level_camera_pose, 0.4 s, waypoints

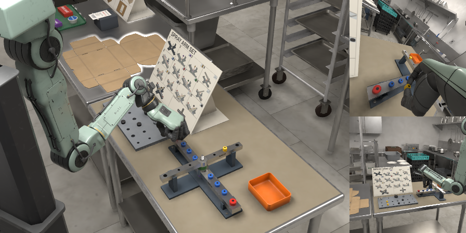R -49 1154 1317, 5 100 -2, 91 -6 -41, 2, tips 22 41 128, 24 70 130, 8 54 76, -13 51 68. Base. Camera 1265, -3 62 78, 100 4 0
R488788579505600498591494459002t500500500i500500500m500500500r500500500 B500500500

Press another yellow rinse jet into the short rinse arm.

R510786566506600497591493459000t502513493i503488493r500501500
